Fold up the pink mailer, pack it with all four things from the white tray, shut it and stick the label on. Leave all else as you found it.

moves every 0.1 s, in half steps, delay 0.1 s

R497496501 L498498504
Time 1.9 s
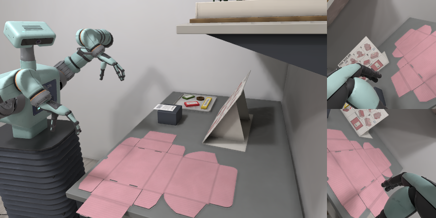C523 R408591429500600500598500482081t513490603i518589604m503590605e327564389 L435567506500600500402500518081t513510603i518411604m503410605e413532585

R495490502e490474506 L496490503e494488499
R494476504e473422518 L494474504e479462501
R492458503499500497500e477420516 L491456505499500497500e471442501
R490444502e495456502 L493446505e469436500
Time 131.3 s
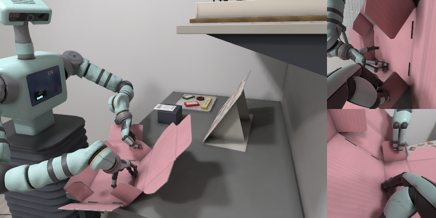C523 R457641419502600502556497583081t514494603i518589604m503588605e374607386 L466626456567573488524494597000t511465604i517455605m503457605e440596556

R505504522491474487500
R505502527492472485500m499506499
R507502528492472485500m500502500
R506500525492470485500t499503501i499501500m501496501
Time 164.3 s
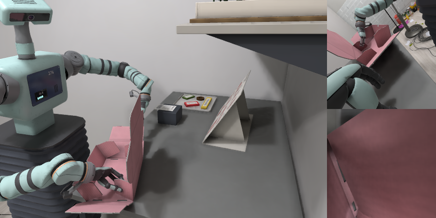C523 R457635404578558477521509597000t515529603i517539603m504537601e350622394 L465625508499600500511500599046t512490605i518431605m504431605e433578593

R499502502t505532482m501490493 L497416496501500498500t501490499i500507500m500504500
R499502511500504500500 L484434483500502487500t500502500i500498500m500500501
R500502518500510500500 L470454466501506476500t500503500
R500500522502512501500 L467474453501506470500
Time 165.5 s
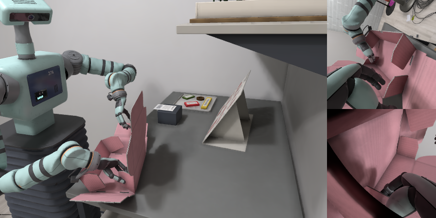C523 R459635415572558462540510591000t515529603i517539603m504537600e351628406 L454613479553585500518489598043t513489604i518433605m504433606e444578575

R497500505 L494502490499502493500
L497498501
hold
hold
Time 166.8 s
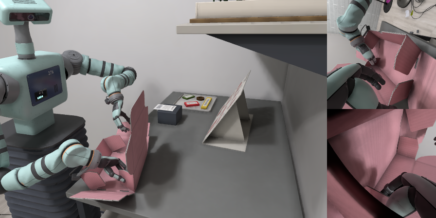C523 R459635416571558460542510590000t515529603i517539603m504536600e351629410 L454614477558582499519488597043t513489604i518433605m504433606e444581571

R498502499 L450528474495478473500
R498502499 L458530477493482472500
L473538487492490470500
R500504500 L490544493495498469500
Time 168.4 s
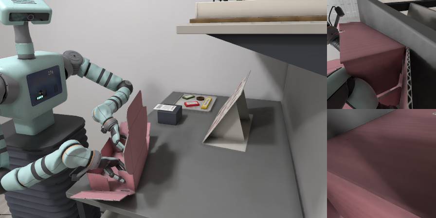C523 R459635416571558460542510590000t515528603i517538603m504536599e351629410 L457635469580560506499491600043t513489604i518433605m504433606e439596560

hold
hold
R500500500503502504500 Li500505500m500506499
R500498500504502506500t507533482m501489491
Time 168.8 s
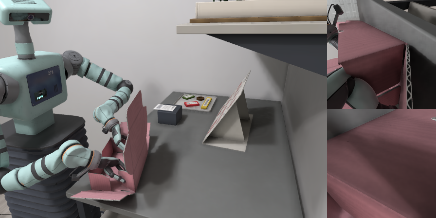C523 R459635416571558460542510590000t515528603i517538603m504536599e351629410 L458635469580560506499491600043t513489604i518433605m504433606e439596560

R503498499503500508500 Li500505500m500505500
R503496499501500507500 Li500504500m500504500
R500498500500500504500 Li500504500m500504500
Li500504500m500505500
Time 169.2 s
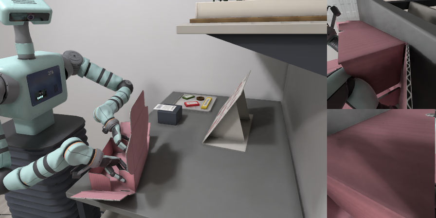C523 R459635416568562460542511590000t516528603i517538603m504536599e354628409 L458635469580560506499491600037t513489604i518439605m504440605e439596560

Li500504500m500505500
R498500499 Li500504500m500505500
Li500504500m500505500
Li500504500m500505500
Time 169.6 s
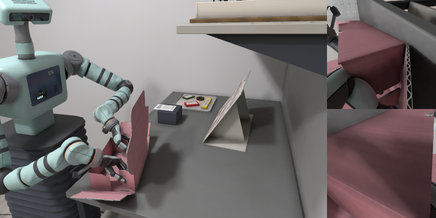C523 R459635416567562460542512590000t516528603i517538603m504536599e354628409 L458635469580560506499491600031t513489604i518444605m504446605e439596560

Li500504500m500505500
Li500504500m500505500
Li500504500m500505500
Li500504500m500505500
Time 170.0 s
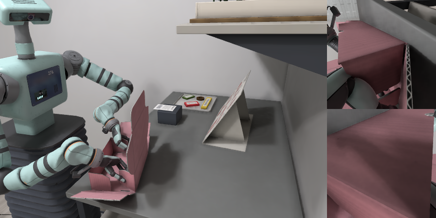C523 R459635416567562460542512590000t516528603i517538603m504536599e354628409 L458635469580560506499491600026t513489604i518449605m504452605e439596560

Li500504500m500505500
Li500505500m500504500
Li500505500
Li500505500
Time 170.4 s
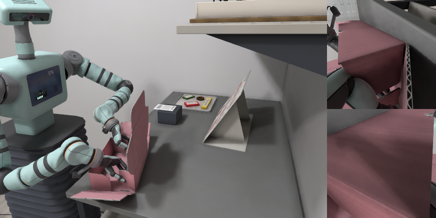C523 R459635416567562460542512590000t516528603i517538603m504536599e354628409 L458635469580560506499491600020t513489604i518454605m504458605e439596560

Lt500491500i500502499m500502499
Lt501477496i499510495m500506497
Lt503464488i498517489m501510494
L499498502t504464483i498520486m501513491
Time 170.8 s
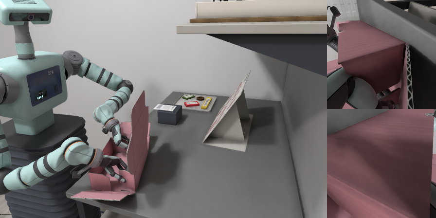C523 R459635416567562460542512590000t516528603i517538603m504536599e354628409 L458635468580560506499491600001t513475603i517462603m503461604e439596560

L497496501t503473486i498517488
Lt504470485i498521489m503517491
Li498521488
Rt508533482m501488491 L499498502499500497500
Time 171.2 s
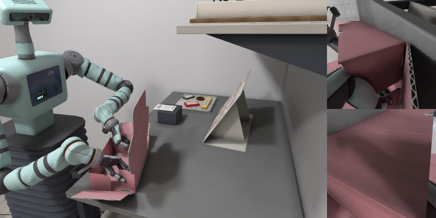C523 R459635416567562460542512590000t515528603i517538603m504536599e354628409 L458635468580559506500491600000t513473603i517464603m504463604e439596560

Lt504467483
hold
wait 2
R498502504502508501500 L513498504499506497500
R498502508502514501500 L525498508499514497500
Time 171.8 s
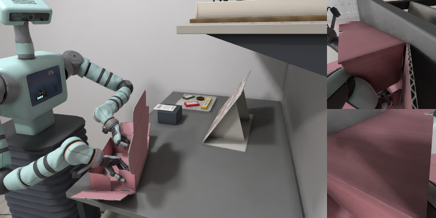C523 R459635416568562460542512590000t516528603i517538602m504536599e354628409 L458635468581559505500491600000t513474603i517465603m504464605e439596560

R499502511502516501500 L531498508501516498500
R499502511500518500500 L532498507500516500500
R498502508500518500500 L531498506498518499500
R498502508503516499500e500506522 L528498507499516497500
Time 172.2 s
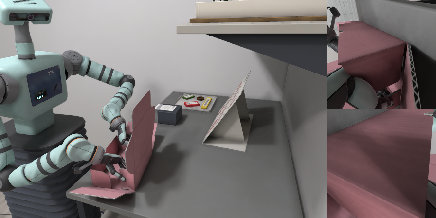C523 R459635418562562453552512585000t516528603i517538602m504536599e355630415 L464635470580559496511491599000t513474603i517465603m504464605e442589565

R497502505503510499500e500502509 L518498504
R497502501
R498502499500502500500
hold
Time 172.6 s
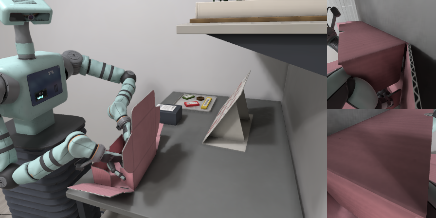C523 R459635419559562449558511581000t516528603i517538602m504536599e355631418 L468635470580559490519492598000t513474603i517465603m504464605e444585567

Rt508533482i498481487m501487490
Rt507526488i499486491m501490493
Rt502509498i499495498m500496498
Rt500499500i500501500m500501500 L500498500i498518488m502515489
Ri500501500
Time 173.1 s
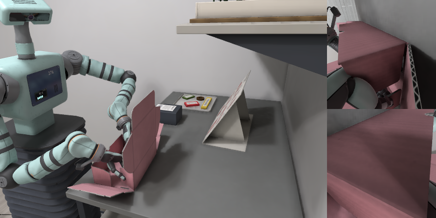C523 R459635419559562448558512580000t515527604i516538603m504536599e355631418 L468635470580559490519492598000t513474603i517465603m504464605e444585567

Rt501499499i500502500m500502500
Rt501499499i501503500m500503500
Rt501496500i501508501m499509502
Rt500491501i501516502m499517504
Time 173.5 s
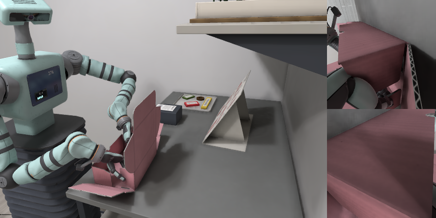C523 R459635419559562448558511580003t515524603i517541603m504539599e355631418 L468635470580559490519492598000t513474603i517465603m504464605e444585567

Rt499489501i500519502m499520505
Ri500515501m500516503
Rt499496500m500509502
Rt499499500i500504500m500505501
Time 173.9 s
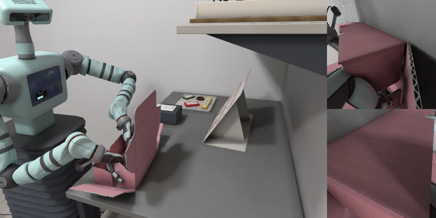C523 R459635419559562448559511580034t514514604i518561605m503560604e355631418 L468635470580559490518491598000t513474603i517465603m504464605e444585567

hold
hold
R498492499
R498468499e512490470
R498442499e524484460
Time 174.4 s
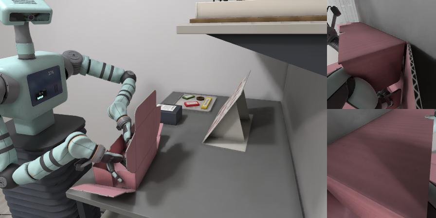C523 R459635419559562448559511580038t513513604i518563605m503564605e355631418 L468635470580559490518491598000t513474603i517465603m504464605e444585567

R496430494e530486474
R494430486
R486434478t499501500
R481442475t499502500
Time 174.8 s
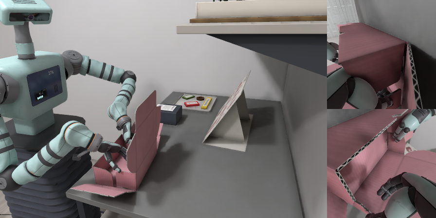C523 R458621417559562449559511580038t513513604i518563605m503564605e360628412 L468635470580559490518491598000t513474603i517465603m504464605e444585567

R486464482
Rt500501500
hold
hold
